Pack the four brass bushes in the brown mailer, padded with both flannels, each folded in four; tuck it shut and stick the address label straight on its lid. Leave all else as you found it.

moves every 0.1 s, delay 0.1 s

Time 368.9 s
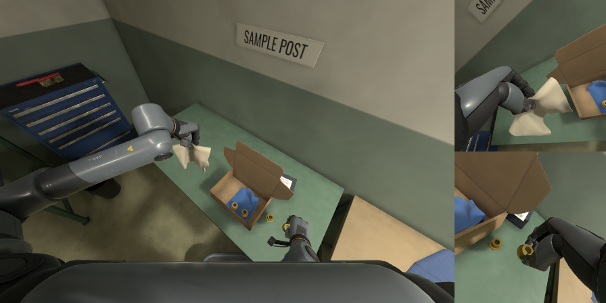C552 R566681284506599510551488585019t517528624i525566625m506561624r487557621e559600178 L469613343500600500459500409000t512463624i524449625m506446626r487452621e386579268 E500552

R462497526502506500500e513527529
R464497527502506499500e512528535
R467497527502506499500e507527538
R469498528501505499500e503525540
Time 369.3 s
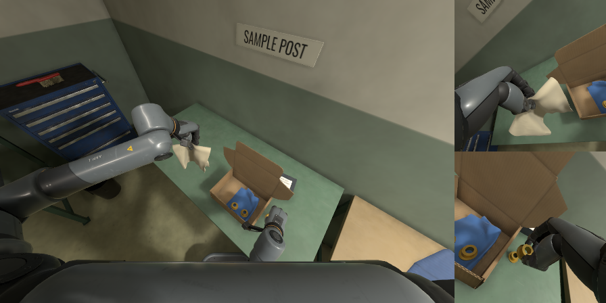C552 R549680295509599513560484579019t517528624i525566625m506561624r487557621e562611190 L469613343500600500459500409000t512463624i524449625m506446626r487452621e386578268 E500552

R472499529501503499500e503522542
R476499530e505519543
R479500530e506516543
R481501530501499500500e506513544
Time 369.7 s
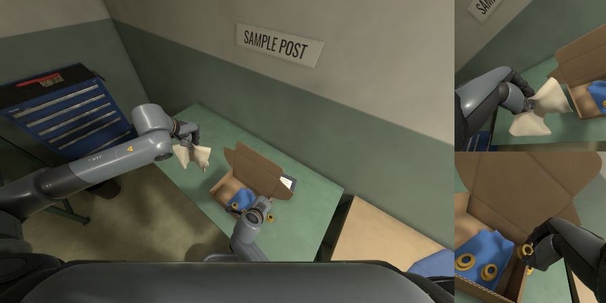C552 R537680308512598514564481575019t517528624i525566625m506561624r487557621e564621208 L469613343500600500459500409000t512463624i524449625m506446626r487452621e386579268 E500552

R482502529e506510544
R483502528e505507544
R485505526500500500500e504504542
R487510524e503501541
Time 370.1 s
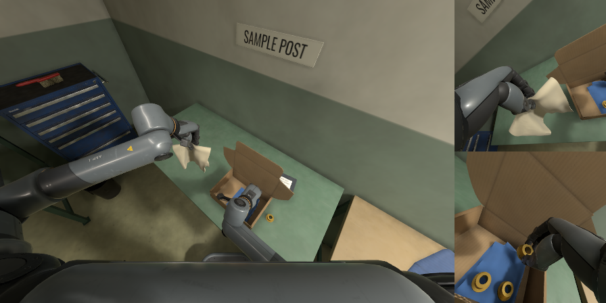C552 R529680321512598515563480575019t517528624i525566625m506561624r487557621e566626227 L469613343500600500459500409000t512463624i524449625m506446626r487452621e386579268 E500552

R492517518501500500500e500500530
R496523512e496500517
R499526507500499500500
R501526503
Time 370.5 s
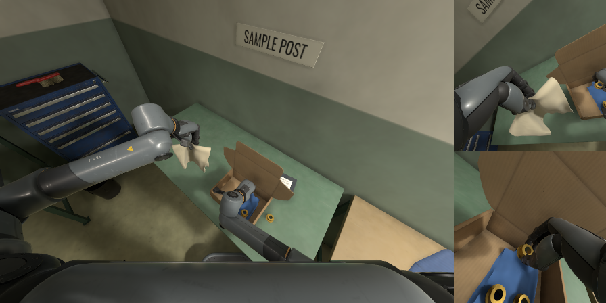C552 R525688329513598516563479575019t517528624i525566625m506561624r487557621e566626241 L469613343500600500459500409000t512463624i524449625m506446626r487452621e386579268 E500552

R501518501
hold
R500500500
hold
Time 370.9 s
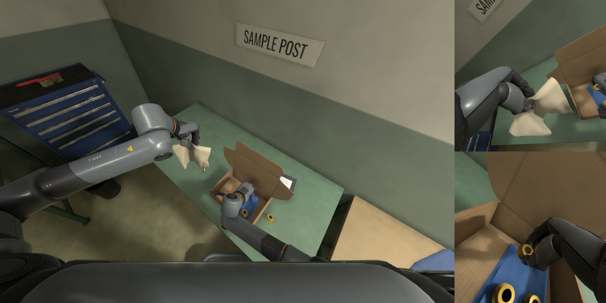C552 R525695330513598516563479575019t517528624i525566625m506561624r487557621e564626243 L469613343500600500459500409000t512463624i524449625m506446626r487452621e386578268 E500552

hold
R500504499
R501508499
R501510500499501501500
